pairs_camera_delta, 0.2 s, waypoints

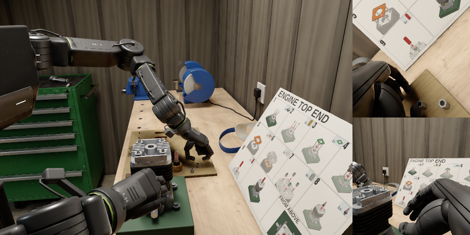R -63 130 476, -2 31 95, 85 -49 18, 11, tips 13 27 105, 18 51 105, 3 51 105, -10 52 102, -23 53 92. L 73 141 834, 3 94 35, -100 3 1, 12, tips 14 -22 90, 15 -57 92, 5 -36 63, -9 -34 56, -18 -33 50. Base. Camera 462, -4 -94 -35

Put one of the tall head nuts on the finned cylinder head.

R: position x=+0 y=+0 z=+0 rotation rx=+0.0 ry=+0.2 rz=+0.5 index index_x=+0 index_y=+1 index_z=+0 middle middle_x=+0 middle_y=+0 middle_z=+0 ring ring_x=+0 ring_y=+0 ring_z=+0 little little_x=+0 little_y=+0 little_z=+0 | L: position x=+0 y=+15 z=+6 rotation rx=-0.1 ry=+0.7 rz=+0.1 grip=-1 thumb thumb_x=+0 thumb_y=+0 thumb_z=+0 index index_x=+0 index_y=+0 index_z=-1 middle middle_x=+0 middle_y=+0 middle_z=+0 ring ring_x=+0 ring_y=+0 ring_z=+0 little little_x=+0 little_y=+0 little_z=+0 | base forward=+0 left=+0 turn_left=+0.0
